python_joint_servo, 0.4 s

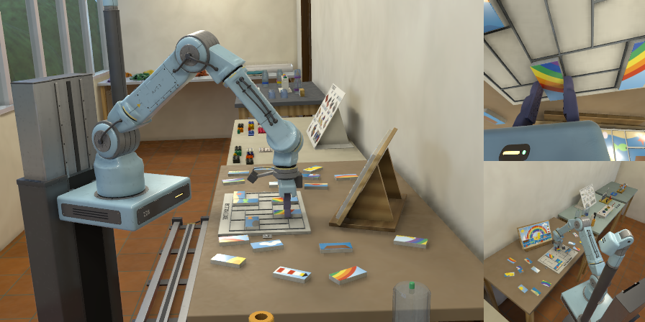R joints 4 46 10 97 -23 44 -24, 604 23 29, 0 0 -100, -43 91 0, 34. Torso joints 539. Base. Camera 1148 -1311 532, -44 86 -25, 90 44 -4
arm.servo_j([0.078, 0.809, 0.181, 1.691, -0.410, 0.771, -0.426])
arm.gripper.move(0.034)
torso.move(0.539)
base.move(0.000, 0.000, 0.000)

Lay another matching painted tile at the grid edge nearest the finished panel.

arm.servo_j([0.077, 0.815, 0.179, 1.690, -0.409, 0.764, -0.422])
arm.gripper.move(0.024)
